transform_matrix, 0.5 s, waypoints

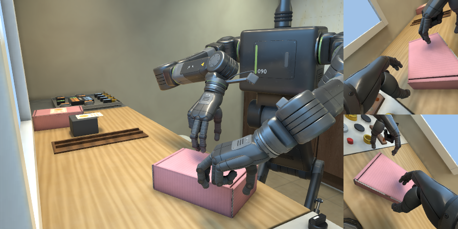R 504 -13 957, -8 -1 -100, 100 -1 -8, 67, tips 15 6 124, 24 89 126, 6 88 125, -10 40 66, -21 39 60. L 644 118 928, -13 -22 -97, -42 90 -14, 70, tips 15 -4 124, 24 -90 126, 6 -89 125, -10 -40 66, -21 -39 60. Base. Camera 1127 376 1223, -74 -62 -24, -64 77 -3
right matrix: 0.006 0.997 -0.080 0.504 1.000 -0.007 -0.010 -0.013 -0.011 -0.079 -0.997 0.957; gripper: 0.067; thumb: 0.015 0.006 0.124; index: 0.024 0.089 0.126; middle: 0.006 0.088 0.125; ring: -0.010 0.040 0.066; little: -0.021 0.039 0.060
left matrix: -0.898 -0.420 -0.133 0.644 -0.388 0.896 -0.217 0.118 0.210 -0.143 -0.967 0.928; gripper: 0.070; thumb: 0.015 -0.004 0.124; index: 0.024 -0.090 0.126; middle: 0.006 -0.089 0.125; ring: -0.010 -0.040 0.066; little: -0.021 -0.039 0.060
base: 0.000 0.000 0.000

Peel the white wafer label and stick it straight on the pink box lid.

right matrix: 0.079 0.996 0.039 0.475 0.996 -0.077 -0.032 -0.137 -0.029 0.042 -0.999 0.957; gripper: 0.029; thumb: 0.015 0.025 0.124; index: 0.024 0.069 0.126; middle: 0.006 0.069 0.125
left matrix: -0.903 -0.412 -0.123 0.636 -0.393 0.907 -0.150 0.115 0.173 -0.087 -0.981 0.939; gripper: 0.062; thumb: 0.015 -0.008 0.124; index: 0.024 -0.086 0.126; middle: 0.006 -0.084 0.125
